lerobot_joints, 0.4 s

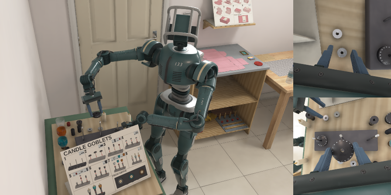R joints 80 48 -80 81 -76 69 -47, 559 -199 1046, 12 48 -87, 97 -25 -1, 54. L joints 59 24 -78 91 -133 62 31, 536 14 924, 41 -31 -86, -59 -81 1, 45. Torso joints 487. Base. Camera 1422 935 2115, -63 -54 -56, -67 74 3
{"right_j1.pos": 79.6, "right_j2.pos": 47.6, "right_j3.pos": -80.4, "right_j4.pos": 80.8, "right_j5.pos": -75.6, "right_j6.pos": 69.5, "right_j7.pos": -46.8, "right_grip.pos": 49, "left_j1.pos": 59.2, "left_j2.pos": 24.3, "left_j3.pos": -77.5, "left_j4.pos": 90.7, "left_j5.pos": -132.6, "left_j6.pos": 61.8, "left_j7.pos": 31.2, "left_grip.pos": 41, "t1.pos": 486.7, "forward.pos": 0.0, "left.pos": 0.0, "turn_left.pos": 0.0}

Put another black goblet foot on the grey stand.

{"right_j1.pos": 79.8, "right_j2.pos": 43.5, "right_j3.pos": -81.1, "right_j4.pos": 79.6, "right_j5.pos": -77.5, "right_j6.pos": 68.4, "right_j7.pos": -43.9, "right_grip.pos": 41, "left_j1.pos": 59.2, "left_j2.pos": 24.4, "left_j3.pos": -77.5, "left_j4.pos": 90.7, "left_j5.pos": -132.6, "left_j6.pos": 61.8, "left_j7.pos": 31.2, "left_grip.pos": 41, "t1.pos": 486.7, "forward.pos": -0.1, "left.pos": 0.1, "turn_left.pos": 0.0}
